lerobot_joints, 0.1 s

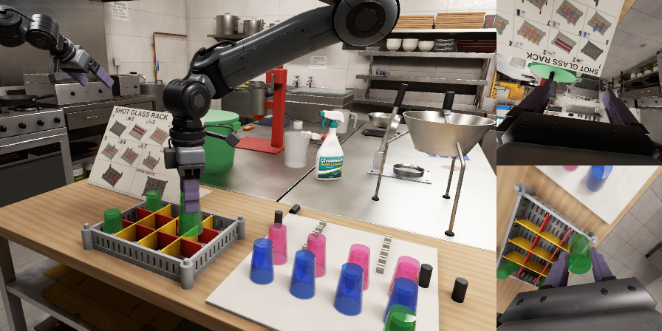R joints 45 51 -109 129 -58 -55 26, 140 -202 1019, 0 0 -100, -76 -65 0, 42. L joints -28 56 -2 138 -12 -53 66, 423 309 1216, 77 0 -64, 0 100 0, 94. Torso joints 716. Base. Camera -406 -550 1307, 88 36 -31, 38 -92 3
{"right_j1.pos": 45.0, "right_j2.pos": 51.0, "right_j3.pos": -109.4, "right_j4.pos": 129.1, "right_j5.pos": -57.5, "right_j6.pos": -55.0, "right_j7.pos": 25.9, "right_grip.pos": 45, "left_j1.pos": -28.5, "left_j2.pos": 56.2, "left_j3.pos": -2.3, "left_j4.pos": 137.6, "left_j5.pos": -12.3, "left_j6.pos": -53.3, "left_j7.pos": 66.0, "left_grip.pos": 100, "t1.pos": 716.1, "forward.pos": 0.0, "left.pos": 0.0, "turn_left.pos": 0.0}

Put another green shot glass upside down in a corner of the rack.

{"right_j1.pos": 45.1, "right_j2.pos": 45.4, "right_j3.pos": -108.1, "right_j4.pos": 127.9, "right_j5.pos": -64.5, "right_j6.pos": -54.8, "right_j7.pos": 34.6, "right_grip.pos": 30, "left_j1.pos": -28.5, "left_j2.pos": 56.3, "left_j3.pos": -2.1, "left_j4.pos": 137.6, "left_j5.pos": -12.6, "left_j6.pos": -53.2, "left_j7.pos": 66.3, "left_grip.pos": 100, "t1.pos": 715.3, "forward.pos": -0.2, "left.pos": 0.1, "turn_left.pos": 0.0}
